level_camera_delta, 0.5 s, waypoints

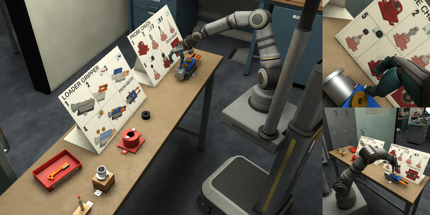R 90 980 1455, 1 100 0, -92 1 38, 38, tips 13 15 104, 18 65 105, 3 65 106. Base. Camera 1048, 0 67 74, 100 -1 0

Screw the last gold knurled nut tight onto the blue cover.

R539486479500459501501t500498500i500500500m500500500 B500499500
